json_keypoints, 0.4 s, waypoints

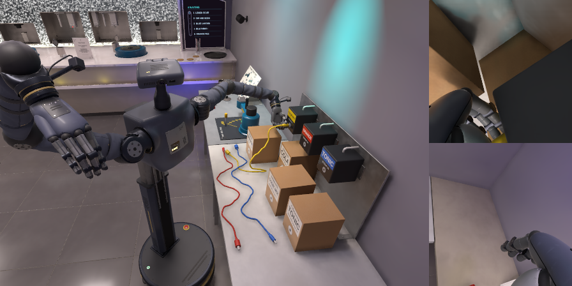R 310 -475 691, 0 0 -100, 100 0 0, 96, tips 15 -12 123, 21 106 124, 4 106 125, -13 107 122, -28 104 102. L 404 631 290, 73 -69 0, 2 2 100, 12, tips 15 -33 125, 22 -60 126, 5 -61 124, -12 -58 122, -28 -57 109. Base. Camera 788 -659 1015, -48 68 -56, 82 58 0
{"right": {"points": [309.7, -475.4, 811.0, 251.8, -475.5, 691.0, 367.8, -475.5, 691.1], "thumb": [14.9, -12.1, 123.1], "index": [21.1, 105.7, 124.2], "middle": [3.9, 106.3, 125.3], "ring": [-12.6, 106.7, 121.6], "little": [-28.2, 104.4, 102.2]}, "left": {"points": [316.5, 713.7, 290.7, 403.9, 631.4, 306.5, 403.2, 630.8, 274.1], "thumb": [14.7, -33.0, 124.6], "index": [21.5, -60.0, 126.1], "middle": [4.6, -60.9, 124.0], "ring": [-12.2, -57.6, 121.7], "little": [-28.0, -57.0, 109.5]}, "base": [0.0, 0.0, 0.000]}

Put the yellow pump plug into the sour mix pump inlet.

{"right": {"points": [310.6, -474.8, 811.0, 252.6, -474.9, 691.0, 368.6, -474.9, 691.0], "thumb": [14.9, -12.0, 123.1]}, "left": {"points": [323.7, 719.9, 291.2, 412.9, 639.5, 300.4, 412.2, 638.9, 280.4], "thumb": [19.9, -68.6, 107.5], "index": [19.5, -39.0, 117.1], "middle": [4.6, -51.9, 120.0], "ring": [-12.2, -53.6, 120.7]}, "base": [0.2, 0.0, 0.000]}
